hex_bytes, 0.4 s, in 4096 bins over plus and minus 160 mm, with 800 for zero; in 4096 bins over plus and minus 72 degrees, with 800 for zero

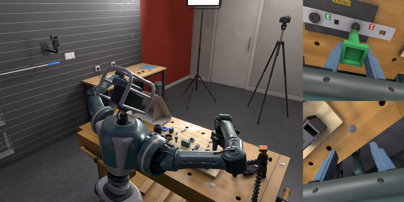R 359 744 967, 0 100 0, 41 0 -91, 64. L -254 709 1652, 0 100 -1, 78 -1 -62, 41. Base. Camera 969, 0 40 92, 100 1 0

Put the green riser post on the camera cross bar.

8008008008008008006AC82E56D8C2800800800B6D800800800
